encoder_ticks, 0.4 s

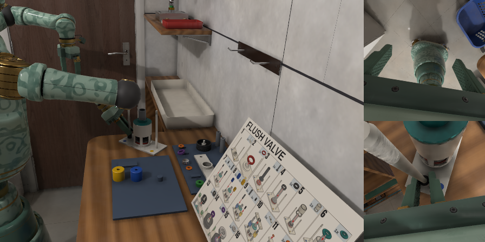R joints 85 37 -101 118 96 -135 5, 467 -233 42, 38 -49 -79, -79 -61 0, 17. L joints 122 38 -106 108 -104 101 -145, 456 162 201, 0 0 -100, 0 -100 0, 110. Torso joints 316. Base. Camera -232 -1150 594, 68 61 -40, 68 -73 3
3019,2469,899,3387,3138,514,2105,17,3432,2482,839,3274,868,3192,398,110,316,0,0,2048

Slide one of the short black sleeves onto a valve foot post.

3014,2469,899,3385,3130,518,2102,11,3432,2482,839,3274,868,3192,398,110,316,0,0,2048
